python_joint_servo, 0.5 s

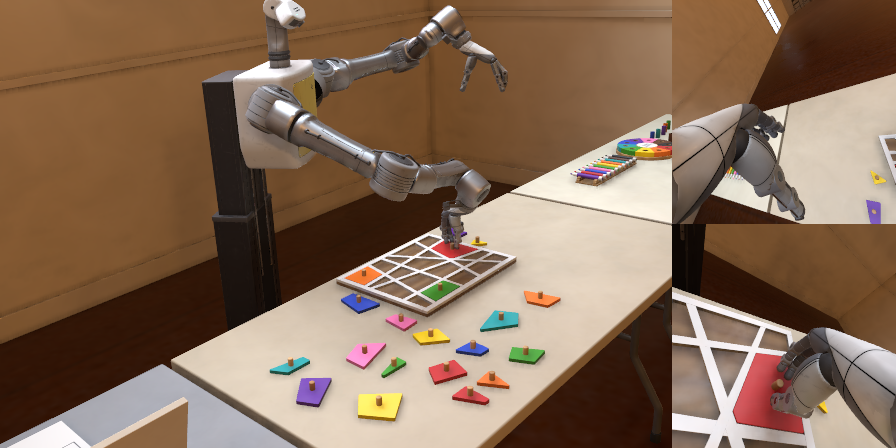R joints 62 26 -77 84 101 -57 -64, 549 38 44, 0 0 -100, -52 85 0, 31, tips 15 26 134, 25 75 135, 7 70 135, -11 44 71. L joints 68 70 -41 124 69 -92 64, 625 266 476, 0 0 -100, -100 0 0, 104, tips 9 10 133, 25 -112 135, 7 -113 135, -11 -113 131. Torso joints 763. Base. Camera 740 -1994 892, -25 90 -35, 97 24 -7
right.servo_j([1.088, 0.456, -1.352, 1.468, 1.762, -1.001, -1.119])
right.gripper.move(0.031)
right.move_thumb(0.015, 0.026, 0.134)
right.move_index(0.025, 0.075, 0.135)
right.move_middle(0.007, 0.070, 0.135)
right.move_ring(-0.011, 0.044, 0.071)
left.servo_j([1.193, 1.228, -0.721, 2.161, 1.203, -1.603, 1.120])
left.gripper.move(0.104)
left.move_thumb(0.009, 0.010, 0.133)
left.move_index(0.025, -0.112, 0.135)
left.move_middle(0.007, -0.113, 0.135)
left.move_ring(-0.011, -0.113, 0.131)
torso.move(0.763)
base.move(0.000, 0.000, 0.000)

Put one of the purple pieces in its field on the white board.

right.servo_j([1.158, 0.346, -1.331, 1.425, 1.746, -1.016, -1.011])
right.gripper.move(0.022)
right.move_thumb(0.015, 0.031, 0.134)
right.move_index(0.025, 0.072, 0.135)
left.servo_j([1.191, 1.228, -0.721, 2.162, 1.202, -1.602, 1.120])
torso.move(0.764)
base.move(0.000, 0.000, 0.001)
